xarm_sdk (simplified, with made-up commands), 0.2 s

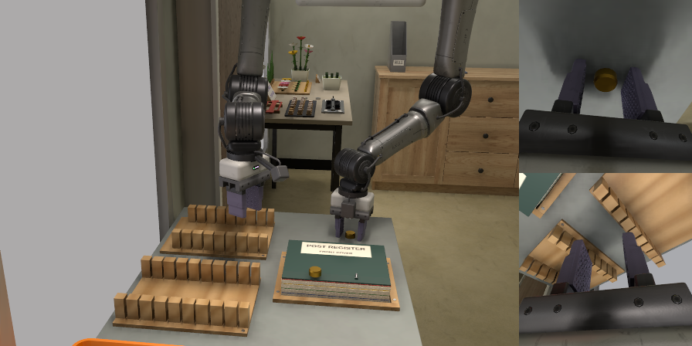R 436 -228 174, 0 1 -100, 84 -54 0, 38. L 187 1 12, 0 0 -100, 30 95 0, 43. Camera 1449 -102 593, -94 -9 -32, -10 100 0
right.set_servo_cartesian([435.7, -228.2, 173.6, -180.0, -0.3, 57.5])
right.set_gripper_position(344)
left.set_servo_cartesian([186.5, 1.1, 12.4, -179.9, 0.1, 162.7])
left.set_gripper_position(386)

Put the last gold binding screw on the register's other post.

left.set_gripper_position(24)
